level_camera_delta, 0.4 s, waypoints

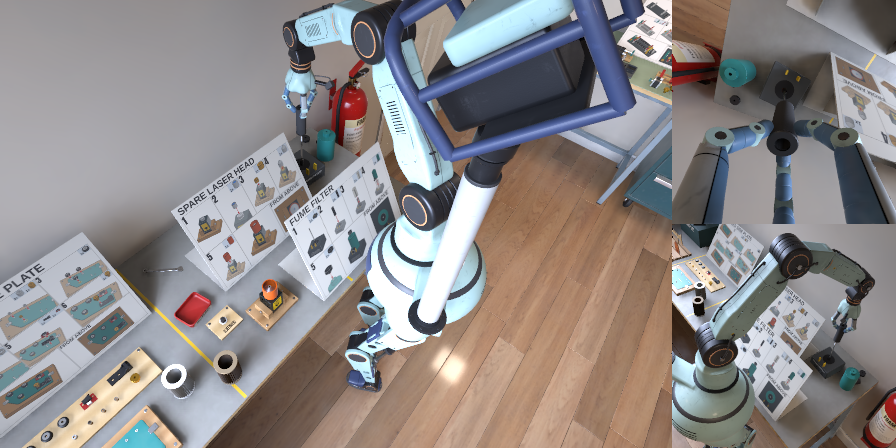R -59 826 1051, 0 100 0, -72 0 -69, 27, tips 0 -22 146, 18 10 146, -19 10 146. Base. Camera 1121, 5 80 59, 100 -6 0

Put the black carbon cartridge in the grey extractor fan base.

R501598498502500500485t500508497i492494496m509495496
